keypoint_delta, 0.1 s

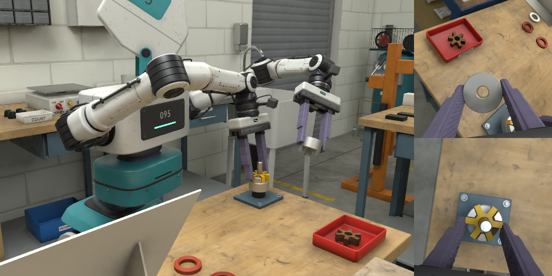R 148 394 1106, 16 97 -17, -72 0 -69, 56. L 286 292 1059, -22 75 -62, -90 -40 -17, 57. Base. Camera 473, 0 25 97, 100 -1 0

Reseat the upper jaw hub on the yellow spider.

R501502499497500497503499503 L500500500510504502491495498 B500500500
